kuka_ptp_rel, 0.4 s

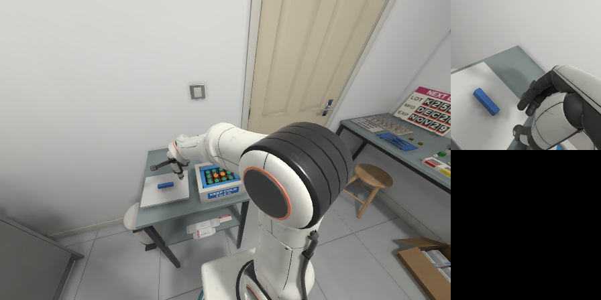R joints -24 4 121 -20 21 16, 575 233 114, 1 2 -100, 96 26 2, 29, tips 21 41 176, 33 92 178, 9 91 178, -14 57 94, -31 55 84. Torso joints 494. Base. Camera 23 135 710, 73 -20 -65, -26 -97 0

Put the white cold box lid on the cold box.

PTP_REL {A1 -9.02, A2 5.93, A3 -5.64, A4 -24.70, A5 9.76, A6 32.64}
GRIP(29.4)
